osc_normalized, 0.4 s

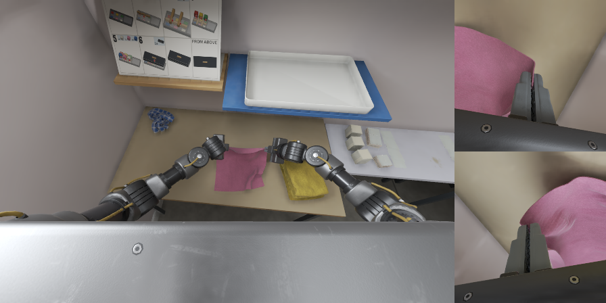R 558 -200 874, 53 30 -79, -85 17 -51, 3. L 576 29 876, 55 -10 -83, 83 -4 55, 2. Base. Head 0 60. Camera 118 0 1619, 50 0 -87, 0 -100 0

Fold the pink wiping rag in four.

[-0.202, 0.017, 0.193, 0.045, -0.087, 0.011, 0.91, -0.201, 0.030, 0.187, -0.033, -0.021, -0.010, 1.00, 0.000, 0.000, 0.000, 0.000, 0.000]
